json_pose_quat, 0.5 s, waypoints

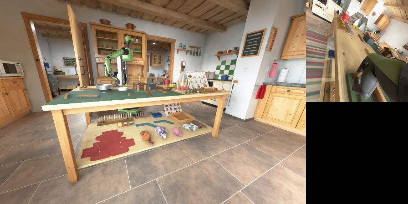R 127 -495 785, 13 0 -99, 98 14 12, 3, tips 18 34 106, 18 58 108, 6 45 63, -10 43 55. Base. Camera 1346 -1952 988, -34 90 -27, 93 36 2
{"arm": {"position": [0.127, -0.495, 0.785], "rotation": [0.049, 0.653, 0.754, 0.039], "gripper": 0.003, "thumb": [0.018, 0.034, 0.106], "index": [0.018, 0.058, 0.108], "middle": [0.006, 0.045, 0.063], "ring": [-0.010, 0.043, 0.055]}, "base": [0.000, 0.000, 0.000]}

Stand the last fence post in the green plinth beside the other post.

{"arm": {"position": [0.127, -0.495, 0.784], "rotation": [0.049, 0.653, 0.754, 0.040], "gripper": 0.009, "thumb": [0.017, 0.030, 0.107], "index": [0.017, 0.063, 0.108]}}
